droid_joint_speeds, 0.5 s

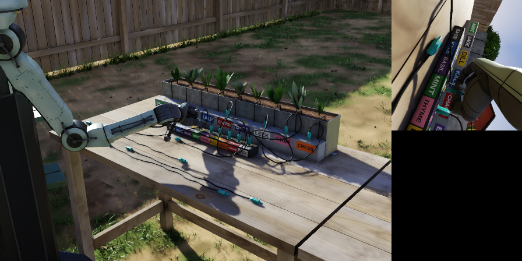R joints -56 21 84 55 -55 -130, 361 666 69, 44 80 -41, -87 49 3, 1, tips 21 40 129, 27 65 132, 8 55 75, -14 52 67. Torso joints 640. Base. Camera 1554 -627 760, -64 67 -38, 73 68 -3

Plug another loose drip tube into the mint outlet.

[0.00, 0.01, -0.05, 0.03, 0.02, -0.05, 1.00, 0.002, 0.002, -0.001, 0.002, -0.003, -0.002, 0.000, 0.000, 0.000, 0.000, 0.000, 0.000, 0.000, 0.000, 0.000, 0.000]
